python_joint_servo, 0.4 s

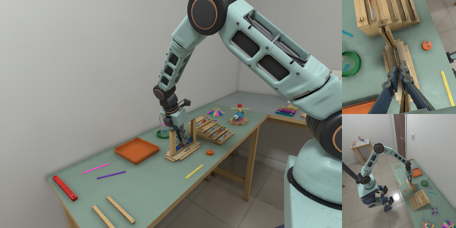R joints -9 44 -30 99 -3 40 -89, 506 -217 65, -8 -36 -93, -98 21 0, 8. Torso joints 338. Base. Camera 161 460 476, 48 -81 -35, -87 -50 -4
arm.servo_j([-0.158, 0.764, -0.522, 1.734, -0.045, 0.706, -1.560])
arm.gripper.move(0.008)
torso.move(0.338)
base.move(0.000, 0.000, 0.000)

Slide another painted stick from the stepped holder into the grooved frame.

arm.servo_j([-0.180, 0.704, -0.555, 1.727, -0.044, 0.771, -1.587])
arm.gripper.move(0.009)
